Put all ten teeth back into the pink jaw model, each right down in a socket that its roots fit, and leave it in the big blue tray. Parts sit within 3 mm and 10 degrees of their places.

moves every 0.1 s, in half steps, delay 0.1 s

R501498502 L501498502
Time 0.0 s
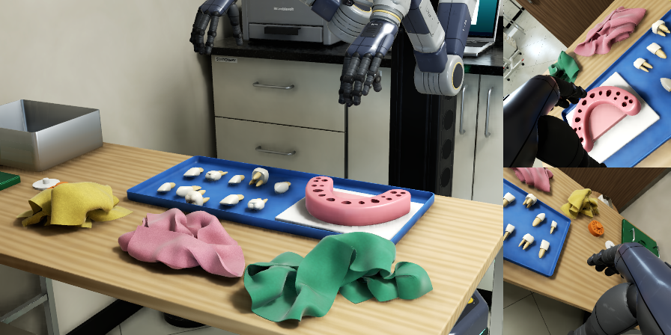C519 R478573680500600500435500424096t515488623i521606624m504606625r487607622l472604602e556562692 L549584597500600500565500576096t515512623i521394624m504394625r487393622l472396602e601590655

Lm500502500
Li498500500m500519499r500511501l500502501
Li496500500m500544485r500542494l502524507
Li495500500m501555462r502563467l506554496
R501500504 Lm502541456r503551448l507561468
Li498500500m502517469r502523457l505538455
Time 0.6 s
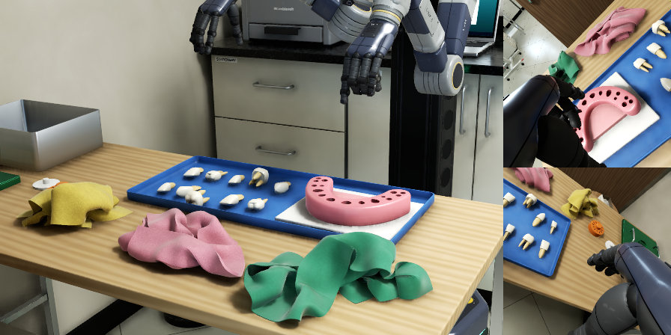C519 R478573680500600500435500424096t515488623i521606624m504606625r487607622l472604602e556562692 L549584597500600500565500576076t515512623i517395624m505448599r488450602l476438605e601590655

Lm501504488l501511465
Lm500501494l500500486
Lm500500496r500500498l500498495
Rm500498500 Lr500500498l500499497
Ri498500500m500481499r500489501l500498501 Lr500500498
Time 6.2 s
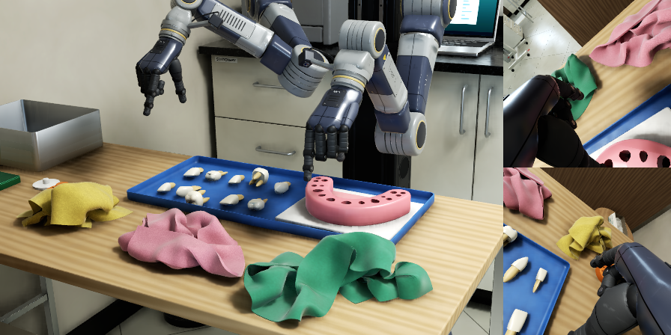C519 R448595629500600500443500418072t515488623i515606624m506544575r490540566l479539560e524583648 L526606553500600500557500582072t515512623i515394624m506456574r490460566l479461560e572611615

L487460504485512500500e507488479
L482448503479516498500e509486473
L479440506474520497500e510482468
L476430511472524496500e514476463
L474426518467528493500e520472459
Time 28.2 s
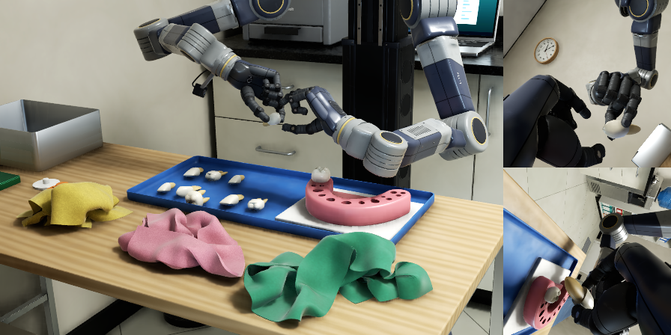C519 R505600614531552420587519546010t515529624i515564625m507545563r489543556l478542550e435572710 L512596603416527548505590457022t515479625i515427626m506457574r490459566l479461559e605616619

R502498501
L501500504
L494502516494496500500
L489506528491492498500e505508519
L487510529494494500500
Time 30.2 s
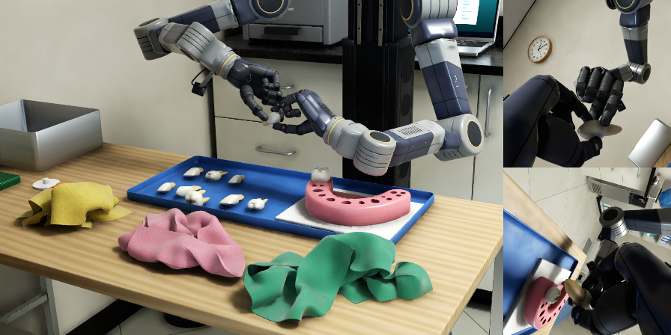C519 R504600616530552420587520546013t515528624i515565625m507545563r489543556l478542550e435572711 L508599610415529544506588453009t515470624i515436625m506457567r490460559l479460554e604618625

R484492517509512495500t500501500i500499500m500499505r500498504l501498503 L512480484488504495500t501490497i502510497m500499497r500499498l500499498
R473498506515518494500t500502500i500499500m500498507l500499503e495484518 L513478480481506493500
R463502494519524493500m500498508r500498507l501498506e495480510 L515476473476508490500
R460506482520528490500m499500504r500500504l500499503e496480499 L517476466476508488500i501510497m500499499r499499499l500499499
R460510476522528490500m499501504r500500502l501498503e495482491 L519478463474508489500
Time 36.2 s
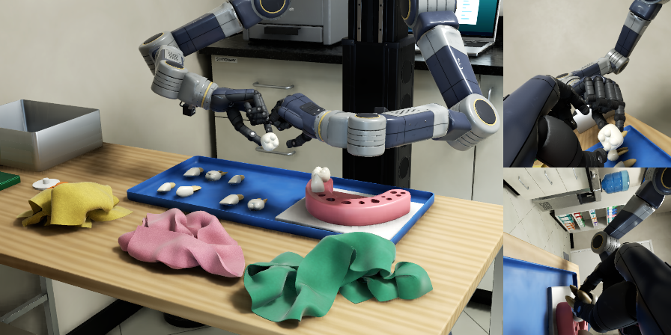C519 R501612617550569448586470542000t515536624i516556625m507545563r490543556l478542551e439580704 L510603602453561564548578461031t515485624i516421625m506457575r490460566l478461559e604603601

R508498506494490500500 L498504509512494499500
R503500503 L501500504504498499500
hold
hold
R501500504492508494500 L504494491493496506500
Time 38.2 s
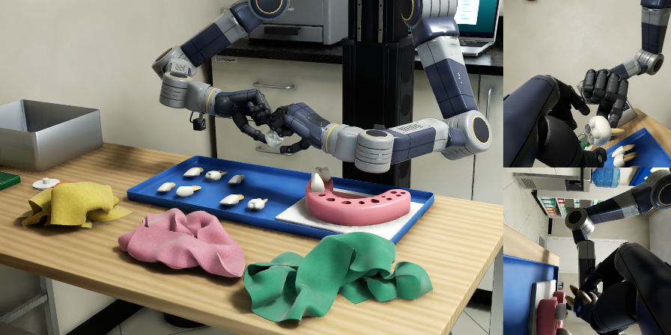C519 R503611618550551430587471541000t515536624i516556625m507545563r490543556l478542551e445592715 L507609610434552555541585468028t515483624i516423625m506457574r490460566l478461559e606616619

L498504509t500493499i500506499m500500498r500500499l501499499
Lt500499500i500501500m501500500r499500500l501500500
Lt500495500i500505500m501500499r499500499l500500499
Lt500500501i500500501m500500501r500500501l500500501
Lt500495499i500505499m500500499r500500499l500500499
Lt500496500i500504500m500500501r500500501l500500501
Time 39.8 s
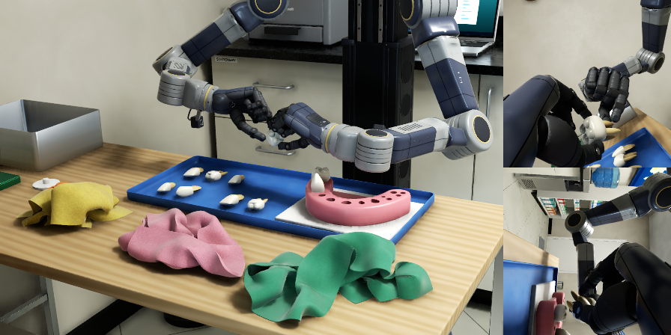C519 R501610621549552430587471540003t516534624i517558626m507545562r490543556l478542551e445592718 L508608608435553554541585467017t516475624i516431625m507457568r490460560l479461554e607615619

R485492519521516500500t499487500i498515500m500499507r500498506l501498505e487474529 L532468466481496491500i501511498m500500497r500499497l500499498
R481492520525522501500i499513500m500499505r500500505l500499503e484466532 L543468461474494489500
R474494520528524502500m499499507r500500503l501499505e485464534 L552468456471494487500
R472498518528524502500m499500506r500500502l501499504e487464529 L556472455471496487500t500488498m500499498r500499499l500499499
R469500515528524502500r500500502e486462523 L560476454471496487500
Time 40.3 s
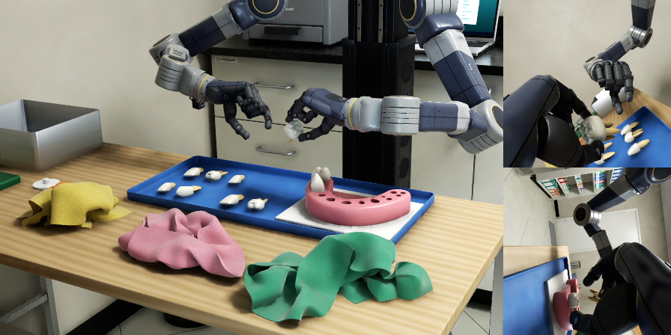C519 R495609626536567435593466516022t515521624i515573626m506543570r490541561l478540556e442585726 L519601597439569538551572452017t516475624i515430625m507457565r490459557l478460552e614609611

R468502511527524501500r500500502l500499502e486460516 L562480453471494487500
R467506507527524501500r500500502l500500502 L562482453471494487500m500499499r499499499l500499499
R466508505528524502500r500500502 L564484455471496487500
R468512505528526502500r500500502 L564488455471496487500e535466486
R470514502528526502500 L564490455472496489500e537466490
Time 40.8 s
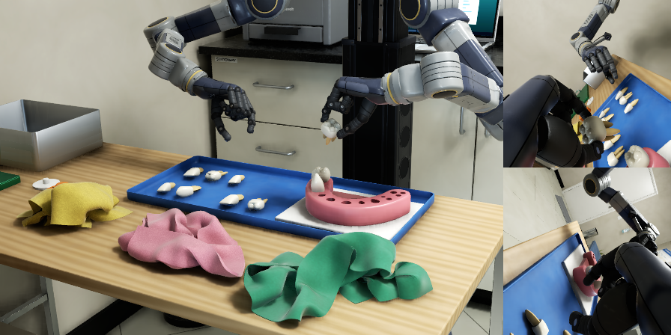C519 R485612628521583449593467486023t515521624i515573626m506543574r490541565l479539560e438575731 L536597583447583515561550438018t515475625i515430625m507455563r490458556l478458551e623600606

R469516501528524502500m500500501r500499501 L565494457471494487500e534472495
R471518500528524502500 L565500457471494487500e531476499
R473522499528524502500 L563508457471496487500e530478504
R477524498528524502500 L561514460473496487500e527484509
R482526497528524502500 L553524466473494487500e523494516
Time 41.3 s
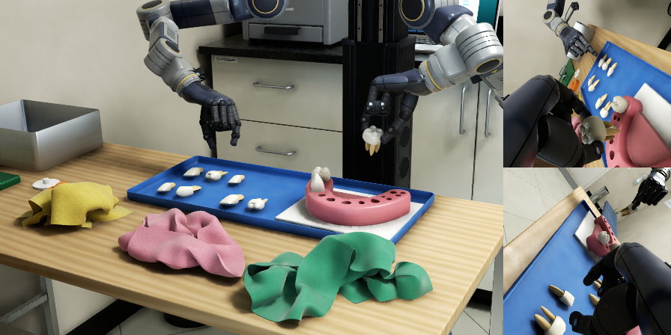C519 R477618629510595469587477457023t515521624i515573626m506543574r490540566l479539560e434563728 L553597570456589489568525431018t515475625i515430625m507455563r490458556l478458551e633593606

R489524497527524501500 L541532476471494487500e521504521
R493518498523520502500 L524532489476496490500e512510521
R498512499517516501500 L510526497481496493500e507510519
R500506500509508502500 L502514501488498495500e503506510
hold
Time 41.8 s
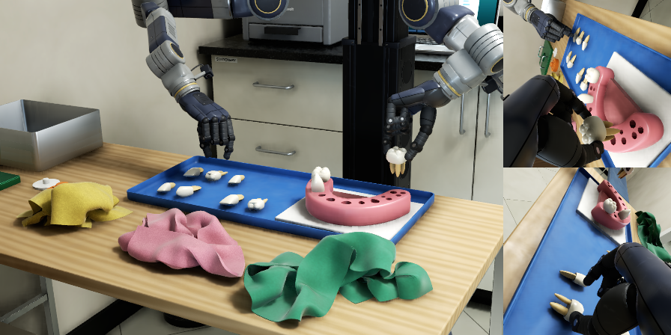C519 R474623628505599489577489438023t515521624i515573626m506543574r490540566l479539560e432553720 L561605564466588468573504431018t515475625i515430625m507455563r490458556l478458551e637594612

hold
hold
R502516506 L500520506498500499500t500483495i502517495r500499500
R502532508 L501540510495502495500t501482495i503518495
R502534506 L500544508495502497500t501480495i503520495
R499530502t500502500i499497500e501514489 L501538504
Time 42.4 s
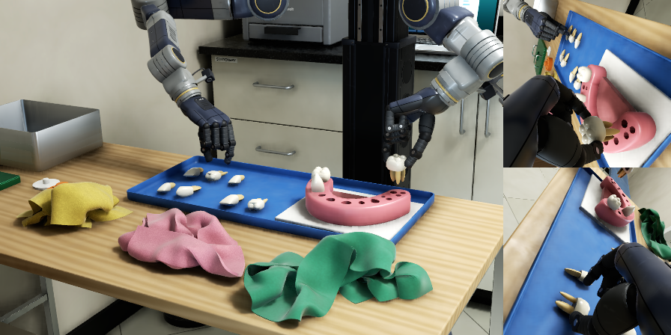C519 R474626629504599489578490438023t515521624i515573626m506543574r490540566l479539560e432555720 L561608565467588467572501431017t514475624i514431625m507455563r490458556l478458551e637597614

R501526502t500504500i500495499m500500499l500500499 L501534502
R502520501t500502500i500497500m500501500 L501532502
R501514502t500504500i500495500 L501526502
R500508500m500500501 L501520502
Rt500503500i500495500l500500501 L501512502
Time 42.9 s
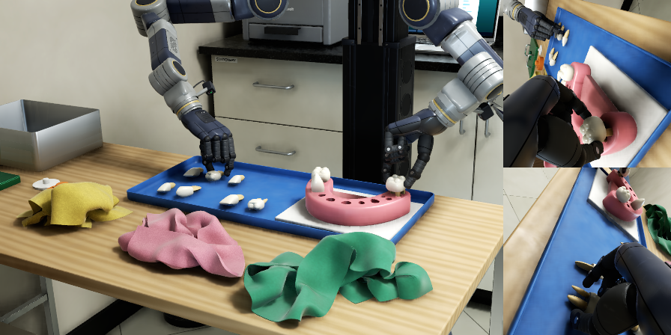C519 R474633629504599489578490438018t515524624i515569625m506544574r490540566l479539559e432558719 L561619565467588465572499431017t514475625i515431626m507455563r490457556l478458551e636601619

Rt500503500i500495500 L499508502t501485496i502514496
Rt500503500i500495500 L499502502t500495499i500505499
R501498502t500504500i500495500 L499496502t500501500i500499500
R501490502t500501500i500498499 L498484501t500502500i500497500e507488490
R501482502t500507498i501492497m500500499r500500499l501500499 L498470501t500503500i501496500
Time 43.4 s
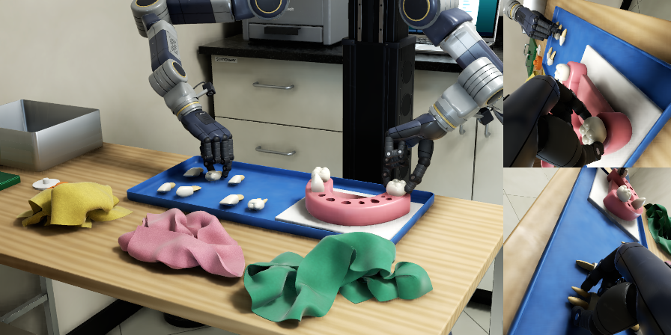C519 R474634629504599489578490438011t515527624i515563626m506543574r490540566l478539560e432558718 L562621565467588465572499431019t515476625i515431626m507455563r490457556l478458551e635602619

R504472501495498504500t501514496i502485495m500500497r500500497l501500497 L493460504503498497500t500504500i501496500
R510464497490498507500t502519494i503483494 L485458506508494491500i500497500m500501505r500500503l501502503
R518458491484498509500m500500497r500500497l501500497 L467456509515490485500t500504500i499496500m500502507r500501504l500501503
R528458482480496510500i503483494m500500497r500500497l501500497e498472494 L449456512520488482500m500502507r500502507l501502505
R538462473477496513500m500500497r500500497e496464478 L436460516524488481500i500498500m500500506l500501503
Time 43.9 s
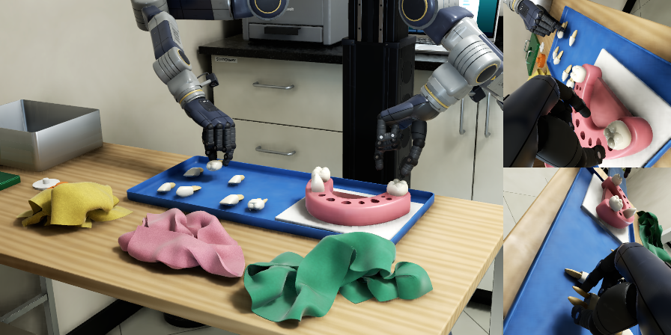C519 R476626628500598482579489439009t515529624i516561625m506544572r490540563l479539557e432554720 L558611566474592470575499434026t515481625i515425626m507456567r490458559l478459553e635595611

R545468466477498513500m500500497r500500497l500500498e498458463 L428464518523486479500m500500505r500500503
R549472461476498511500m500500497r500500497l500500498e501452446 L425470521523486479500r500500502l500500502
R549476461478496510500 L425476521522486481500r500500502
R541482470482496509500m500500497r499501498l500501498e515426427 L440482517516488485500
R536488481485496506500e510468454 L456486515513492488500r500500501l501500502
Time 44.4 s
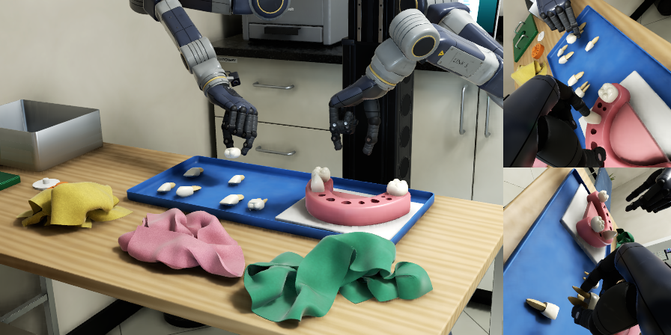C519 R487618617490592462582486445009t515529624i516561625m506544567r491540558l479539553e432540709 L539603572496599489582497443028t514483625i515423626m507457574r490459564l478460557e622583592

R531492485489498505500m500500497e495544491 L465490514512494490500r500501501
R529494484489500505500m500501498r500501499l500501499e489584505 L463490515510494491500e463480479
R532492474484498509500e494602500 L447490517513490488500e450472477
R543490463479496512500e504618486 L431490520520488484500e428468473
R550490457477498513500m500501499r500502499l500501499e515616473 L424492524522488481500
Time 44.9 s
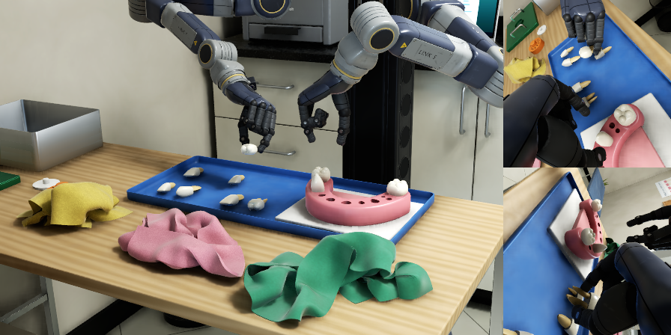C519 R496615610486585450585484449009t515529624i516561625m506545563r490541557l478541552e432550703 L527600576508600502586494449028t514483625i515423626m507457574r490460566l479460559e609576585

R552490456477498513500e526606466 L422494526521486479500
R550492463477498513500e530594468 L431498528523486479500
R543496469477496513500 L441504527522486481500
R535498476478496510500 L462508526518488484500
R525498485482498509500 L479512521515490485500
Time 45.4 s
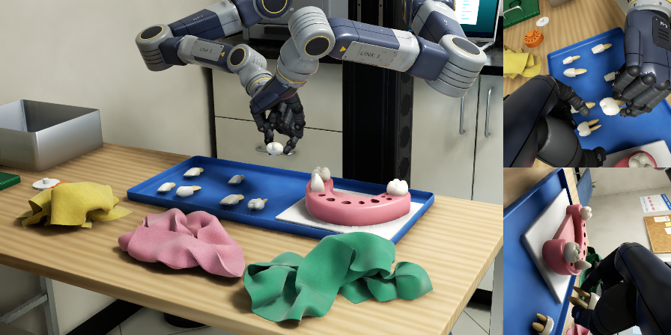C519 R508613600479573435587484454010t515529624i516561625m506546562r490543556l478542551e439577695 L509599582524594523590488457028t514483625i515423626m507457574r490460566l479460559e587569581

R515498494 L493510512510494491500
hold
R502500499498500501500
hold
hold
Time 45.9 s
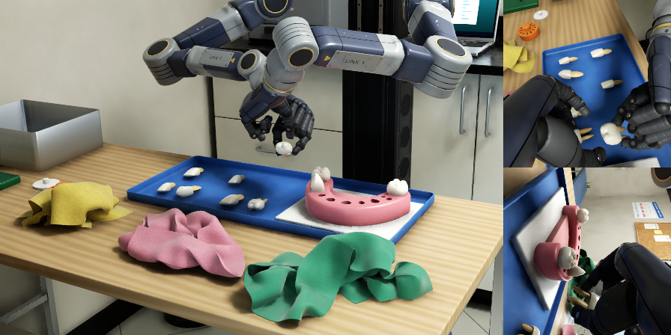C519 R512612596476564427589484457010t515529624i516561625m506546562r490543556l478542551e442584694 L505601586530589534591484461028t514483625i515423626m507457574r490460566l479460559e583570581

L507516504513494501500
L512530507523490500500
L515530510516492499500
L513520515506496500500t501499500i500501500
R501498504 L509514518t501494499i501505499m500500499r500500499
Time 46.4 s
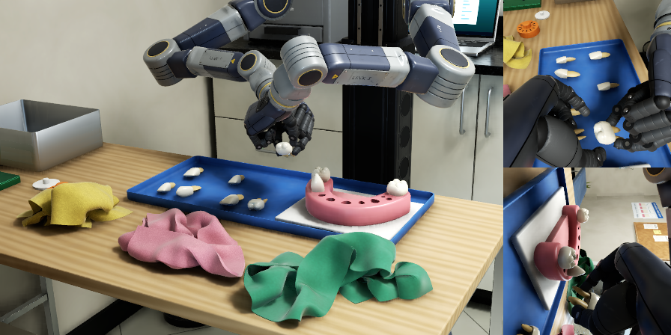C519 R512612596476564427589484457010t515529624i516561625m506546562r490543556l478542551e442584695 L507605587528585545593488465028t514483625i515423626m507457574r490460566l479460559e585575583

L506510515t500496500i500504500m499500500r500499500
L505508511t500496499i500504499
L504506505t501491499i501509499m500500498r500500498l500500498
L503502503t500498500i500502500m500499500r500501500l500501500
Lt500494499i500505499m500500499r500500499l500500499
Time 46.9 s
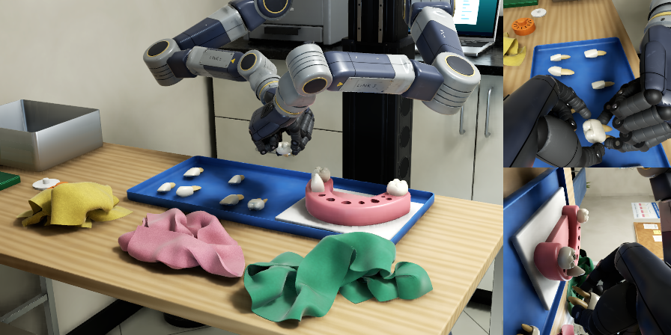C519 R512612596476564427589484457010t515529624i516561625m506546562r490543556l478542551e442584695 L509608590528585546593489465020t515478624i515428625m506457574r490459566l479460559e588578584

Lt499504501i499496501m500500502r500500501l500500501
Lt500503501i499501501
Lt500496500i500503500m500500501
Lt501485497i501513497m500500497r500499498l501500498
Lt502478494i503519494r500500497
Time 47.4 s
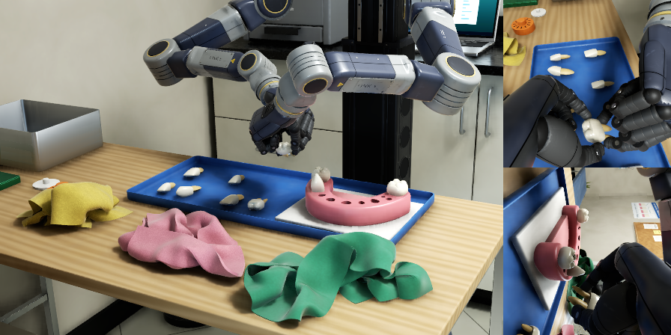C519 R512612596476564427589484457010t516529624i516561625m506546562r490543556l478542551e442584695 L509608590528585546593489465018t515476625i515431626m506457574r490460566l478461559e588579584

Rt502514496i502487496 Lm500500497r500500497l501499497
R501498504t500505499i500496499 Lm500500497r500500497
R504496505t500499500i500501500 L501498502m500500497r500500497l500500498
R506494513t500498500i500502500 L496492495m500500497r500500497l500500498
R508490521t500497500i500503500 L493484490498500501500m500500497r500500497l500500498
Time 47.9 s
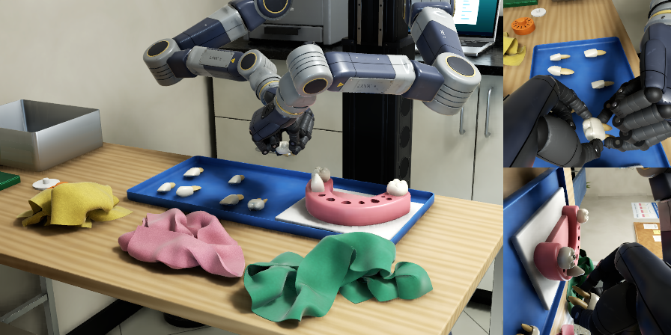C519 R512612596476564427589484457012t515528624i515563625m506546562r490543556l478542551e442584695 L509608590528585546593488465013t515473624i516433625m506457569r490460561l479460555e588579584

R504488530504498499500t500494500i500507500m500500502r500499502l500499501 L495476489493500504500
R501488533508498498500i500508500m500498506r500497503 L497474490487498506500m500500497r500499497l500499498e506480492
R500492521506500498500i500507500m500499506r500498506l501498505e498502513 L500482494491498505500e507484494
R502496508t500498500m500500506r500499504l501499503e517538516
Rm500500506r500500503l501499506e526556520 Lm500499498r500499499l500499499
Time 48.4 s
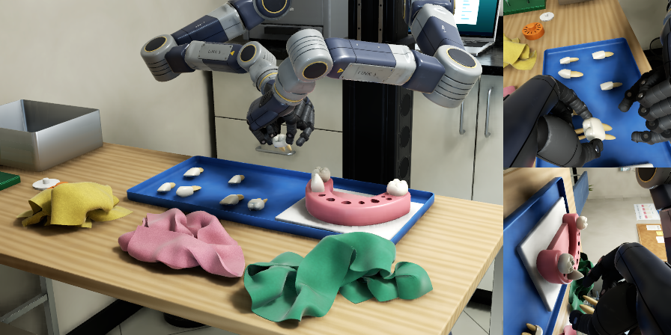C519 R513610603477567429589484457021t515522624i516571625m506544568r490540559l478541553e441583698 L507604587525588540594489467013t515473624i516433625m506457565r490459557l478459552e588575582

Rm500499505r500500502l500499504e533558520
Rr500500502l500499504e537556519
Rr500500502e540556518 Lm500499500r499499499
R501500502500500500500r500500502e546556516
R494498508504500499500r500500502e534540517 L504492499494498502500
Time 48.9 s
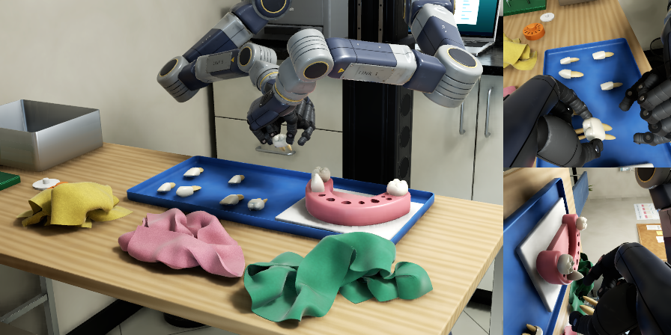C519 R513610603478567429589484457023t515521624i516573625m506543574r490540564l478539559e450599703 L507604587525588541594489467013t515473624i516433625m506456563r490458556l478458551e588575582

R478496525511498495500t500506499i500494499e498502523 L508474491482496509500
R463498540517498493500t500501500i500499500 L517462487471494515500
R450504543521498492500t500506499i500494499m500500499l500500499 L531458485467494516500
R443508539521496492500t500499501i500501501m500500501l501500500 L541464484469494515500
R438514532521496492500t500502500i500497500m500500501 L549478484469494515500
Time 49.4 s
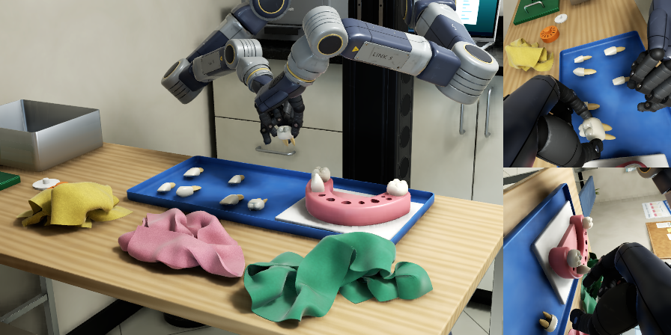C519 R506610610482576437589485456018t515524624i516570625m506543574r490540565l478539559e450599711 L511597583515596524596492472014t515473624i516433625m506455563r490458556l478458551e596573582

R439520528521498492500t499498501i499501501l500500501 L552496487469494515500e575512516
R439526526521498492500t500500501 L552514491469494515500
R444530522521498492500t500499500 L545528496468494513500
R452532516521498492500 L530536502466494514500
R463532510521498494500 L516536504469494515500
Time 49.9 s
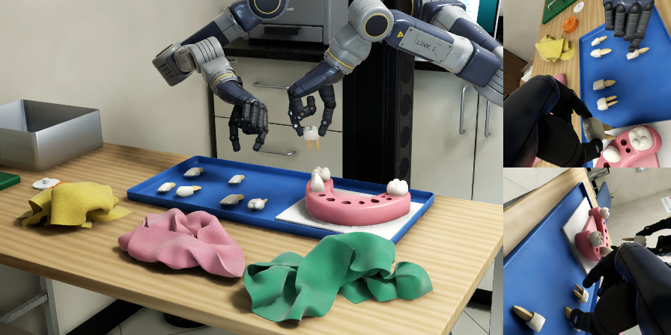C519 R490617618490587452589487456018t515524625i515570626m506543574r490540566l478539560e444591721 L523598579501600495598498479014t515473624i516433625m506455563r490458556l478458551e616578587

R479528506517498495500 L507528504475496513500
R493520504512498497500 L504518505483498507500
L503508503492498502500
R501502502
R501500502500500500500 L501500502
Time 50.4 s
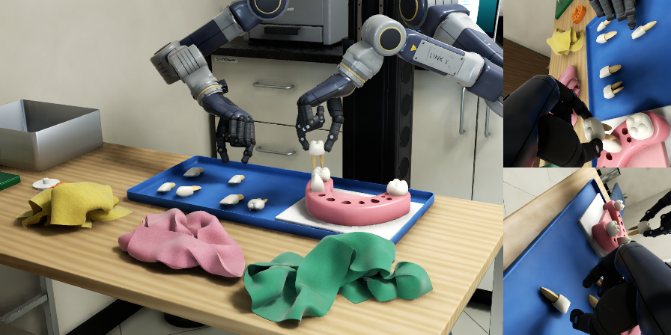C519 R484623619494593464589488456018t515524624i515570626m506543574r490540566l478539560e443589720 L525605579492597475598503483014t515472624i516433625m506455563r490458556l478458551e623587595

hold
R501504502 L501506502501500502500t503484496i501515496r500499500
R502520499 L502526501501498504500t503486496i501513496
R502532499499500498500 L502540499503498503500t502487497i501512497
R502534501 L502542499e507520519
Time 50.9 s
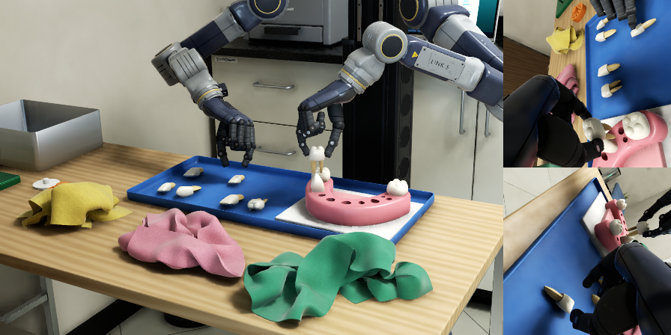C519 R484626619495593464589488456018t515524624i515570626m506543574r490540566l478539560e444590720 L525609579491597476599505484014t517473624i515433625m506455563r490457556l478458551e624589597

R501528502t500501500i500496499 L500538500t500488497i502511498
R501522502t500505499i501492498m500500499r500500499l501500499 L501534502
R501518502t500504500i500493499m500501500r500500501l501500500e500500500 L501530502t500489497
R501512502i500497500e499498498 L502524501
R501506502t500502501i500498501 L501518502
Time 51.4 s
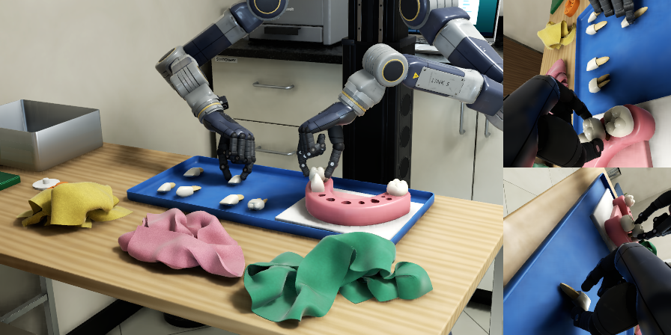C519 R484633619495593464589488456011t515527624i515563625m506544574r490540566l479539559e446593721 L525618578491597477599505484014t516473624i515432625m506455563r490457556l478458551e625594602

Rt500503501i500497501 L501512502
Rt500504500i500496500 L501506502t501493498i501507498
Rt500505500i501494500 L501500502t500499500i500501500
R501496502t500506500i501494500 L501492502t500501500i500498500
R501488502t500503499i500497499r500500499 L501478502t500502500i500497500
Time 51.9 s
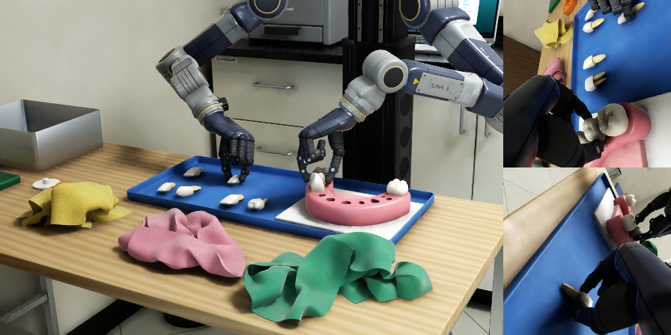C519 R484634619495593464589488456007t515531625i515560626m506544574r490540566l479539560e446594721 L525621578491597477599506484015t516474624i515432625m506455563r490457556l478458551e625596603

R502482501499500504500t501507498i501493497m500499498r500500498l500500498 L501468502500498500500t500503500i500496500
R504478501498502509500t501511496i502489495m500500497r500500497l500500497 L498466501503494497500t500506500i500494500m500500502r500501501l500501501
R504474501496504516500t501512496m500500497r500500497 L492468502510490491500t500498500i500502500m500501511r500503510l501503508
R508470498494506523500t501512496i502489496m500500497r500500497l501500497 L482464503515484485500t500492499i501508499m500501510r500502509l501503507
R511468495491506527500m500500497r500500497 L474462505517478480500t500496500i500505500m500501508r500501507l501501506
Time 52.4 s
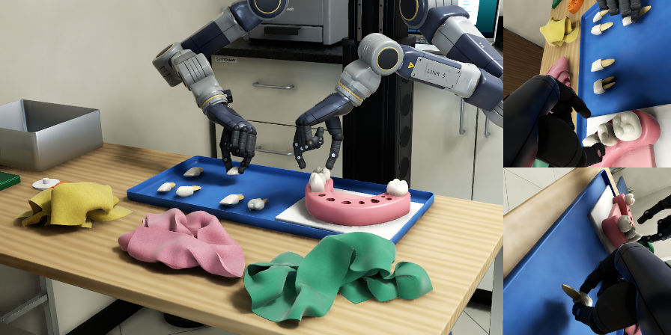C519 R485628619486591462589495455004t515532624i516558625m507544571r491540563l479539557e444591721 L524613578497598481599501490019t516477624i515429625m506456570r490460562l478460556e623591598

R514466492491506527500m500500497r500500497l501501498 L465462508519476480500t500496499i500503499m500500502
R516466489491506527500m500500497r499500497l500500498 L457464510519476480500t499502500i499499500m500500501l500500501e427442448
R518466484492506529500 L453470511519476480500
R522470481492506529500m500500497r500501497l500500498 L453474511519476480500
R523472479489508528500 L451478512519478480500
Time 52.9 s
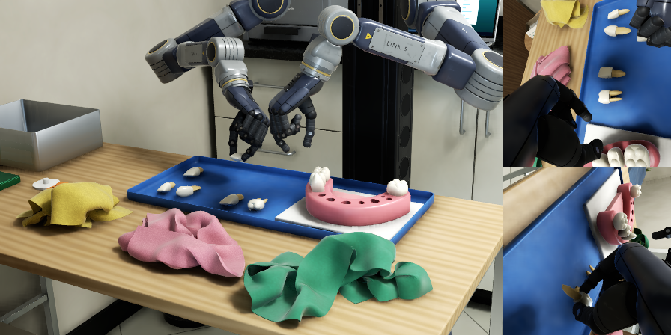C519 R488619615461581457585514449004t515532624i516559625m507544567r490540559l479539554e441587712 L514604581518598501598482511014t515474624i515432625m506457574r490460566l478461560e605577584

R524476476489508528500m500500497r500501498l500501498 L450482514519478480500
R526478476492506529500 L451484516519476480500
R526482474492506529500 L451488516519476480500
R527484471492508529500t502512497m500501498r499502499l500501499 L451494518520476482500
R528486473492508529500 L454498521520478482500e430476510
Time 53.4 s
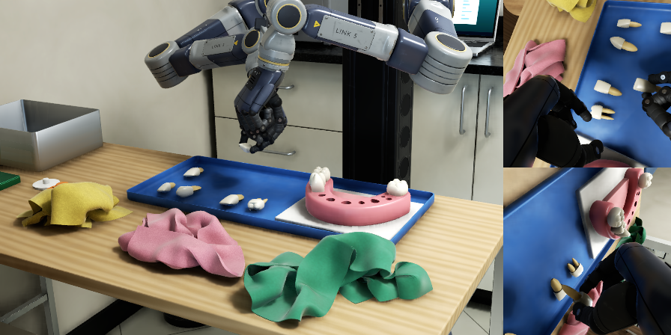C519 R493613608438564454575531442004t515532624i516559625m507544564r490541557l479540552e444585692 L500599586533591525588460526015t515474624i515432625m506456574r490460566l478461560e583568581

R524490476491506527500 L463504523519478480500
R521494479491506526500 L473508522517478480500
R516496485492504523500 L487512518515482485500
R512496490494504516500e517488466 L496510514510486491500
R507498496498502509500 L502506506505494495500
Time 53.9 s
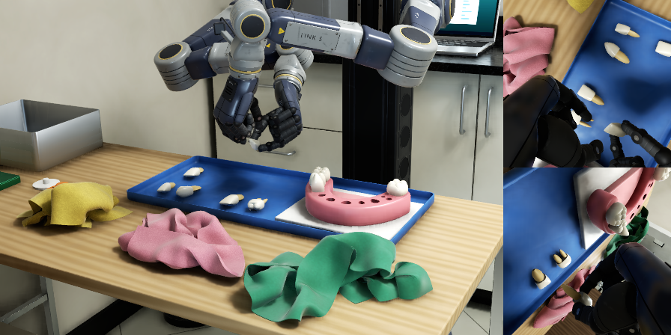C519 R498610602423544454563543435005t515532624i516559625m507545562r490542556l478541551e452583674 L493601591540579547574442533015t515474624i515432625m506456574r490460566l478461560e568564584

hold
L501498502
hold
hold
L507510509505498503500
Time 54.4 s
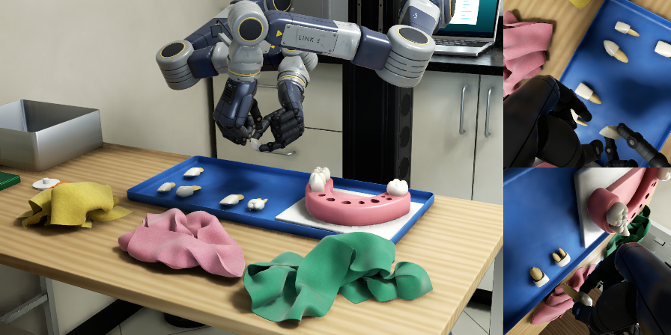C519 R498610601422542454562544435005t515532624i516559625m507545562r490542556l478541551e453582671 L493601592541577548573440534015t515474624i515432625m506456574r490460566l478461560e567565584

L509522518508498506500
L510524520507498504500
L508518521t500498500i500502500
L507514519500500500500t500497500i500503500
L504512515t500498500i500502500
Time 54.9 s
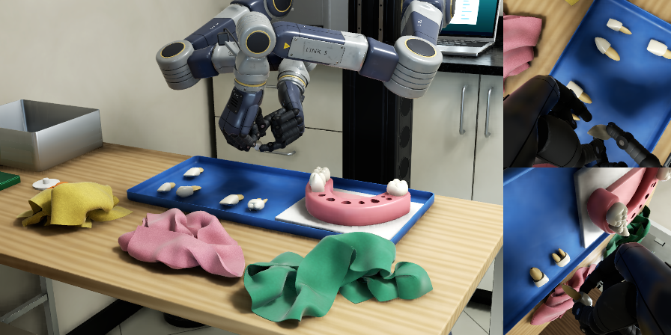C519 R498610601422542454562544435005t515532624i516559625m507545562r490542556l478541551e453582671 L494606596538576552574441532014t515473624i515433625m506457574r490460566l478461560e570570584

L503508512
L502504508t501495499i501505499m500500498r500500499l501500499
Lt501500500i500501500m499500500r500500501l501500500
Lt500496499i500504499m500500499r500500499l500500499
Lt499500501i499500501m500500501r500500501l500500501
Lt500498501i500502501m500500501
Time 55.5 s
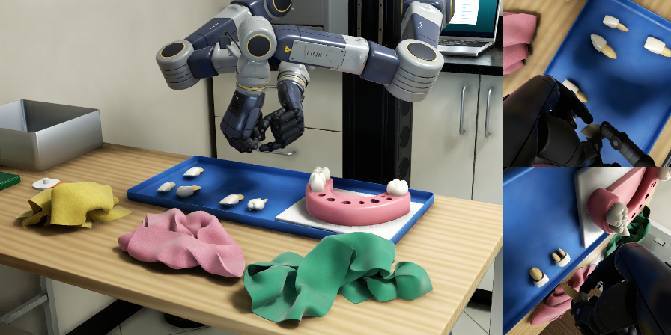C519 R498610601422542454562544435005t515532624i516559625m507545562r490542556l478541551e453582671 L495608598538576552574441532008t516470624i516436625m506457573r490460566l479461559e571572585

L502500501t500498501i500502501
Lt500496500i501505500
Lt500495500i501506500
Lt500501500
Lt500496498i500505498r500500499l500500499
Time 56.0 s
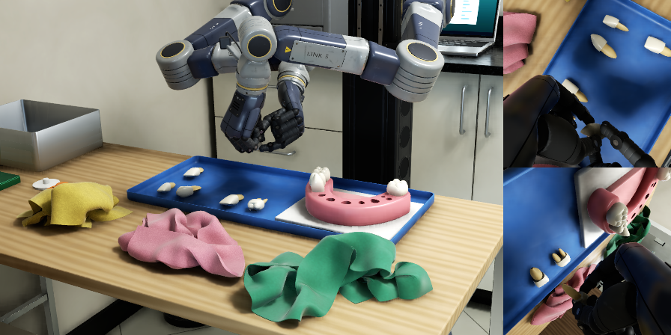C519 R498610601422542454562544435005t516532624i516559625m507545562r490542556l478541551e453582671 L495608598538576552574441532004t515467625i516440626m506457574r490460566l479461560e571572585

Lt501491497i501509496m500500497r500500497l500500498
Rt502509498i501492498 Lt501486496i502511496l501500497
R501498504t500503499i500497499 Lt501487496m500500497r500500497
R504498507t500499500i500501500 L501498502m500500497r500500497l501499497
R512496511t500498500i500502500 L499492496t501489497i501511496m500500497r500500497
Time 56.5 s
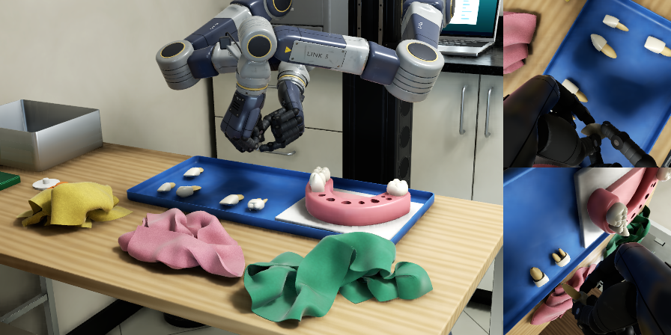C519 R498610602422542454562544435006t516532624i516560626m507545562r490542556l478541551e453582671 L495608598538576552574441532003t515466624i517441626m506456571r490460563l479461557e571572585

R518494513499500498500t500500499i500499500 L496482487498500501500m500500497r500500497l500500498
R518494513498498494500t500498500i500502500m500500501r500500501l500500501 L500472479493502504500m500500497r500500497l500500498
R512496513499498488500t499490500i499511500m500499505r500500503l500499503 L507464475486504508500
R494502500498496480500i499512500m500499504r500499503 L522458467478508510500m500500497r500499497l500499498e530470483
R474508482497494476500t500492500i499510500m500499507r500498507l501498505 L536456459470510513500
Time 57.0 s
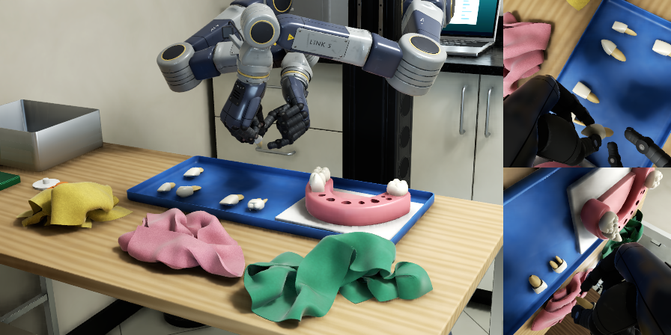C519 R502609604425547453565539435015t515526624i516566626m507544565r490542558l478541553e453583672 L496602592536581546577446534003t515467624i516442625m506456567r490460559l479460554e572569584

R461512474496494472500m499500506l501500504 L549462453467510516500t501488496m500500497l500499498
R457514473496494472500m499500506r500500504l500500503 L560470449467510516500
R457518473496492472500m500500504r500500502l500500502 L566478448469512515500m500499498r500499499l500499499
R459520472496492472500m500500502r500500502l500500502 L571488451469512515500e587506498
R459522472498494471500m500500501 L572500452466510514500e595514506
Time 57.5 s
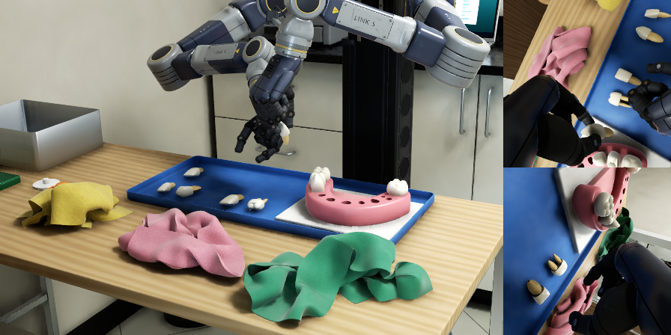C519 R492614597443563447577519439023t515521624i515574626m506544573r490540565l478540558e446586689 L510594577527595515587469539003t515466624i516441625m506455563r490459556l478459551e590565580

R462524476498494471500l501500501 L570514455466510514500r499498499e594528517
R467526480496494472500 L559528465469512515500e587542527
R475528486496494472500 L543540475471512515500e578550534
R483524492497494476500e487484520 L526538488472508512500
R489516497497496482500 L512530499477506509500
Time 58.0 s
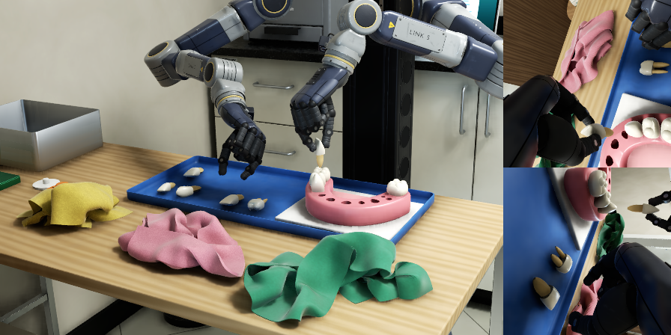C519 R484622590464574443582497443023t515520624i515574626m506544574r490540566l479540559e442586699 L525601566513598484593493536003t515466624i516441625m506455563r489457556l478458551e615574585

R496508501497498490500 L503516503489504505500
hold
L501500502500500500500
R502500501
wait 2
R501516502500498500500 L499518502502500499500
